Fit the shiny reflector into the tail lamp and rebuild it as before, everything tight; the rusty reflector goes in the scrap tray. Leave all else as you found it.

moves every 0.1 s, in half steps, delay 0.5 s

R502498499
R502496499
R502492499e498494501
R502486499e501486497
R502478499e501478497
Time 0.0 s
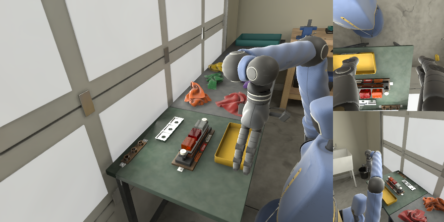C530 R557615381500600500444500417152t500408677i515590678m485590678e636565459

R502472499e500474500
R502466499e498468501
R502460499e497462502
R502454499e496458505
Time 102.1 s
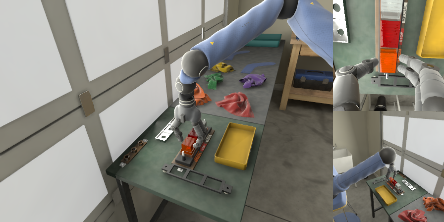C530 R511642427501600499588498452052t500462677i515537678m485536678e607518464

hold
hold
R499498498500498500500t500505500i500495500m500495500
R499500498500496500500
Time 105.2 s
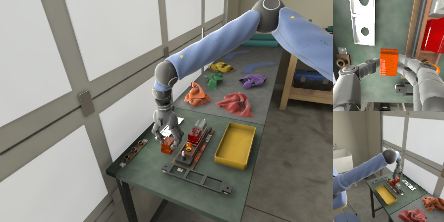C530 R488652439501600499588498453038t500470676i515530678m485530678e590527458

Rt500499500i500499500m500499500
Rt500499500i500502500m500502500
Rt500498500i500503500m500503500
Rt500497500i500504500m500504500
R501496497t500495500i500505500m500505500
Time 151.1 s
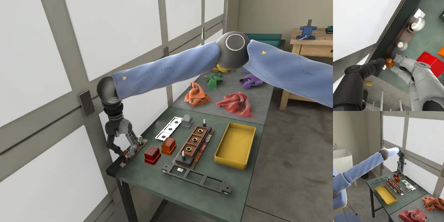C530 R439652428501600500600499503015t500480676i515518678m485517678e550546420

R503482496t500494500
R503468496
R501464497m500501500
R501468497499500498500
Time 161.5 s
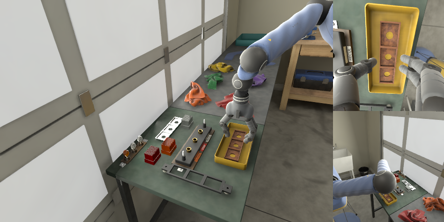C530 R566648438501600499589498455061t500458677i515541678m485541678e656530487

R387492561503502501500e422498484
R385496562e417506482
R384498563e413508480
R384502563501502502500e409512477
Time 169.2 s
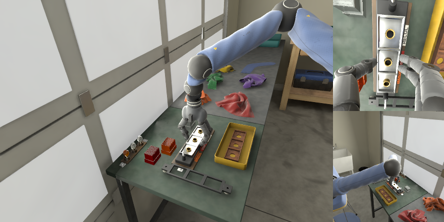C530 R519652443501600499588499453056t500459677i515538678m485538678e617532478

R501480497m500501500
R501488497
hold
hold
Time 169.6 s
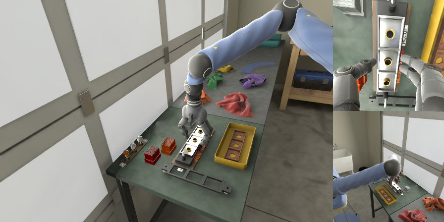C530 R519650443501600499588499453063t500456677i515542678m485542678e617532477

hold
R493484495500498500500t500508500i500492500m500492500e492492490
R478470494500496500500t500502500i500499500m500499500e484484484
R452458488500490500500t500506499i500495499m500495499e463480470
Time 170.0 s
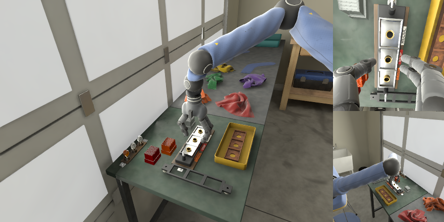C530 R519647443501600499588499453064t500456677i515542678m485543678e618530477

R427452484500486500500t500505500i500495500m500495500
R403452478502482499500i500495500m500496500
R392456475502480499500t500504500i500496500m500496500
R388462476500478500500t500502500i500499500m500499500
R386466476501478502500t500506498i500495499m500495499e407492424
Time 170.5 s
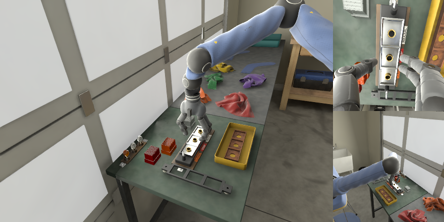C530 R517644442501600499589499454056t500460677i515539678m485539678e617527475

R386470476501478502500t500501500i500499500m500500501e405496416
R383476476501478502500t500505499i500496499m500496499e401506409
R382486474501478502500t500498501i500500501m500500501
R381494475502478503500
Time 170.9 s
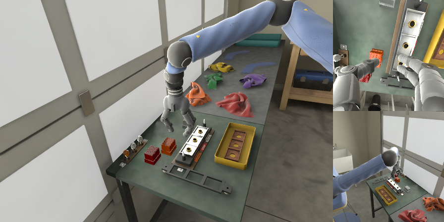C530 R498634439502600499594498466047t500465676i515534678m485535678e601523463

R386508476504480503500
R392522478503480501500
R411542481501482502500
R435562486502488503500
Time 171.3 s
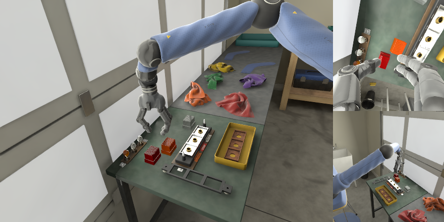C530 R473628434502600498598498482041t500468676i515532677m485533678e580522445

R466574496502494503500
R487576498
R500560500
R502542499
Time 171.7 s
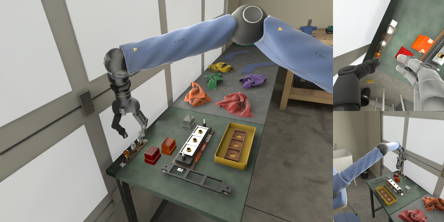C530 R448630430502600499600498498043t500467676i515532678m485533678e558530421

R502522499
R502514499
R502506499
hold
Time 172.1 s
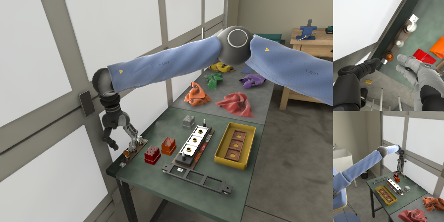C530 R438645428502600499600498504043t500467676i515532678m485533678e549542416

hold
hold
hold
hold
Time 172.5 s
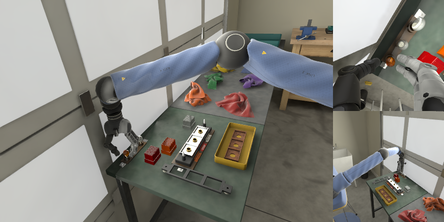C530 R438651428501600500600499504043t500467676i515532678m485533678e549545418

R503498498
hold
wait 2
R503500498t500507500i500492500m500492500
R505500497t500512500i500487500m500487500
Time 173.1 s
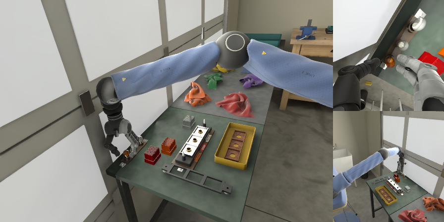C530 R438652428501600500600499504043t500467676i515532678m485533678e549545419

R505500497t500512500i500487500m500487500
Rt500501500i500498499m500498499
Rt500507498i500494498m500494498
Rt500501500i500498500m500498500
Rt500508498i500493499m500493499
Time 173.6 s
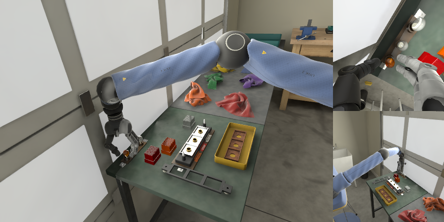C530 R439652428501600500600499504040t500468676i515530678m485531678e549545419

Rt500512495i500489496m500490497
Rt500516494i500486495m500488496
Rt500515494
Rt500510497i500490497m500493498
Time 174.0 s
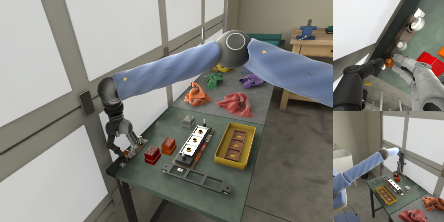C530 R439652428501600500600499504021t500477676i515520678m485521678e550545420

hold
hold
hold
hold
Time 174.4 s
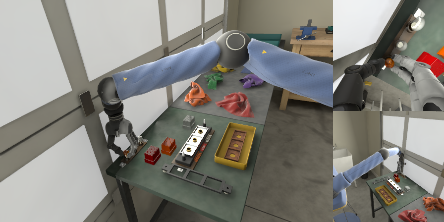C530 R439652428501600500600499504014t500481675i515518678m485517677e550545420

R502494499
R502480499
R501464497
R505450497
R516444496502496499500
R542448497502490499500
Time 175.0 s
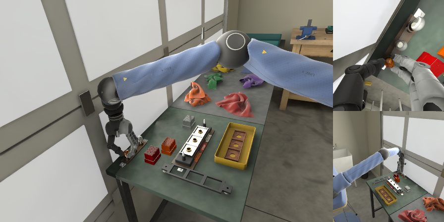C530 R439652428501600500600499504014t500481676i515518678m485517678e550545420

R571458497500482500500
R598464500500476500500t500511495i500490496m500493497
R616470499500470500500t500513495i500488496m500491497
R622478496499468498500t500515494i500487495m500490496e594442574
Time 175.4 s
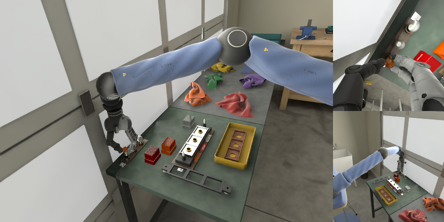C530 R440646428501600500600499504014t500481676i515518678m485517678e551542419

R622484494499470498500i500486495e592450566
R621488495499470498500e590458559
R622494496499468498500
R623500495498468497500
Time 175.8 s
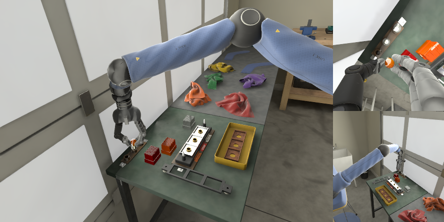C530 R453637428500600501599499516014t500481676i515518678m485517678e564528429

R620506497498470497500
R601516496499474498500
R578524496499480498500
R546528497499488498500t500513495i500488495m500492497e520506519
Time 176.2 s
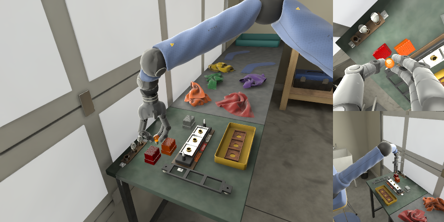C530 R479634427499600502593500538014t500481676i515518678m485516677e585516444

R521526497499494498500t500511496i500489496m500493498e503508510
R507520496t500510496i500490496m500494498e492512507
R503512498e491512505
Re495508503
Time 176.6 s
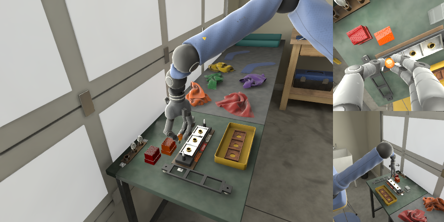C530 R503635427499600501582500557014t500481676i515518678m485516677e604511456

R501498497
hold
hold
hold
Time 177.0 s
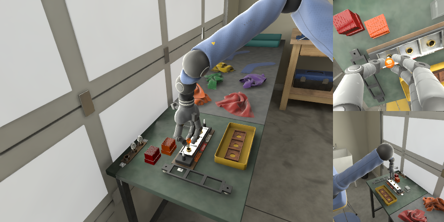C530 R510641427500600501579500562014t500481676i515518678m485517678e607512459

hold
hold
R500498496
hold
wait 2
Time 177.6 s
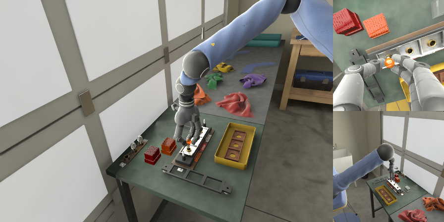C530 R510642427500600500579500562014t500481676i515518678m485517678e607512459

hold
R501500497501500497500
R501502497
R501506497
R501506497
R501506497
R501506497
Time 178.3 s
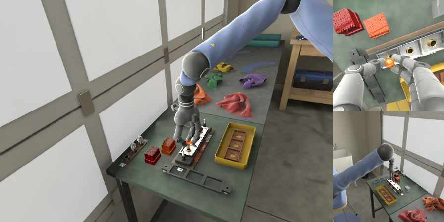C530 R510642427500600500579500562014t500481676i515518678m485517678e607512459

R501506497
R499506498
R499506498
R501504497
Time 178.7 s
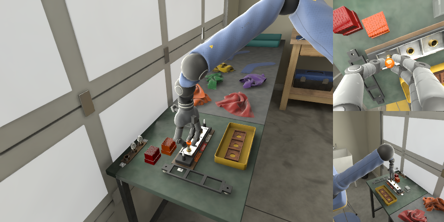C530 R510644427501600501579499562014t500481676i515518678m485517678e605513459

Ri500489496
Rt500511496
Rt500510496i500490496
Rt500512496i500489496m500493498
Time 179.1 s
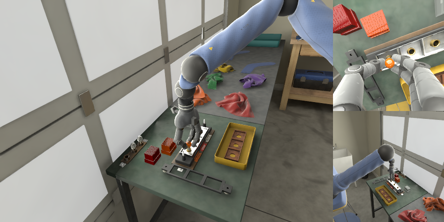C530 R510645427501600501579499562014t500481676i515518678m485517677e605514459

R499498498500508500500t500519491i500483493m500487495
R500498500500522500500t500526488i500478491m500482493
R500498500500548500500t500526487i500478490
R498498501500578500500i500478490
R500498500501596502500e502532524
R500498500501600502500
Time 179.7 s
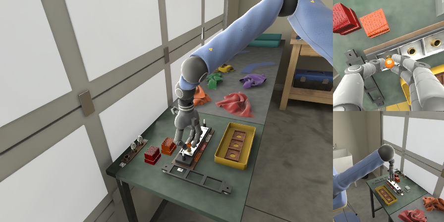C530 R510646426501600501579499562014t500481676i515517677m485516677e605515459

R501496502500600500500e502532524
R501496502498600501500
R503496501500596500500e503528521
R503496501500582500500
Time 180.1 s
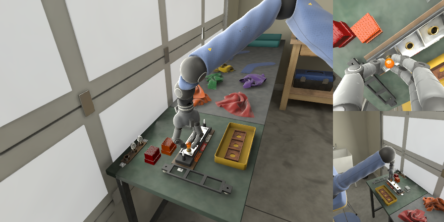C530 R510646427502600500595498531012t500481676i515517677m485516677e604518462

R502496499500564500500
R503496498501550502500
R503496498502542499500
R503496498502538499500e497508504
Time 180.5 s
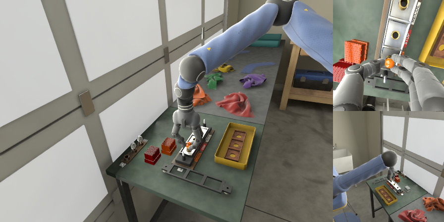C530 R510646427502600499591498460012t500481676i515517677m485516677e605524467

R503496496500536500500
R501496497500496500500
Rt500526487i500480491m500481492
hold
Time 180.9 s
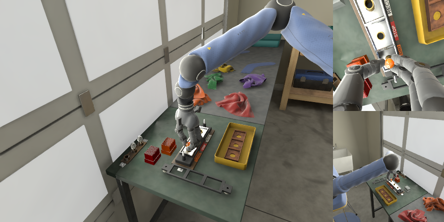C530 R510646427501600498560498420012t500481676i515516677m485516677e606529470

hold
hold
R501496497500504500500t500522490i500483493m500484494
R501494497500508500500t500510496i500493497m500493497
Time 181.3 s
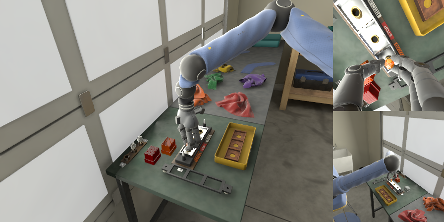C530 R510646427501600498547497412012t500481676i515515677m485516677e606530471

Rt500499500i500501500m500501500
Rt500498500i500502500m500502500
Rt500497500i500503500m500502500
Rt500497500i500504500m500503500
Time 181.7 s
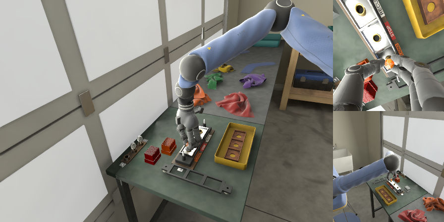C530 R510646427501600498549497413012t500481676i515515677m485516677e606530471

Rt500489500i500512500m500512500
R501496497t500489500i500514500m500513500
R501482497i500510500m500510500
R501464497m500504500
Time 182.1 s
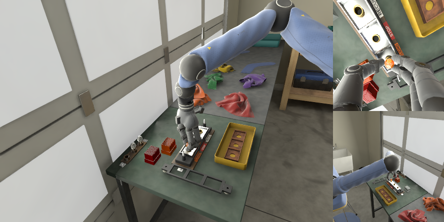C530 R510646427501600497547497412017t500479676i515518677m485519678e606530471

R501444497e509464483
R495436498502498499500t500500501i500500501e510438465
R473446501502486499500e490446457
R447464507500474500500e465472458
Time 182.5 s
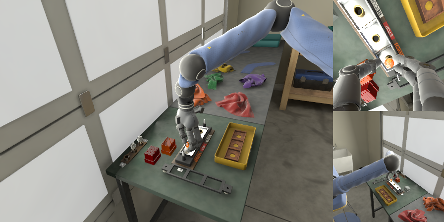C530 R510646427501600497547497412039t500468676i515530677m485530678e606530471

R416482515500460500500e439490452
R393490518501448502500e420498439
R384496519503442501500e409514439
R382500518501440502500
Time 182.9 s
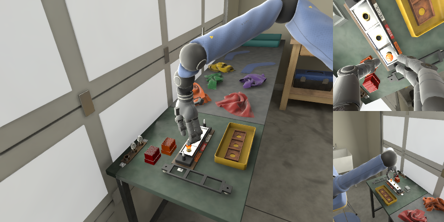C530 R509634428501600498548498412043t500466677i515532678m485532678e608521467

R382508518501440502500
R383512520502440503500
R382520518502440503500
R389526518502444503500
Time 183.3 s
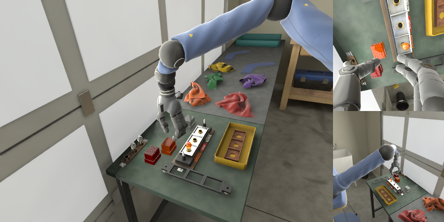C530 R490631431502600498574497432043t500467677i515532678m485532678e597517455

R405532514502452503500e413572439
R431538511502464503500e432576460
R464550506504480503500e458562487
R488554500e478554510
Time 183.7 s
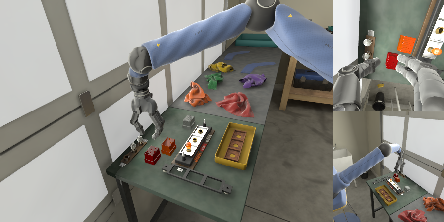C530 R465633436502600498596497471043t500467677i515532678m485532678e576521439

R499546498e489550522
R502536499
R501524497
R502512495
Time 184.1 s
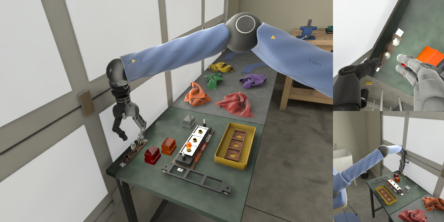C530 R446641440502600499600498502043t500467677i515532678m485532678e558534425

R503504496
hold
hold
hold
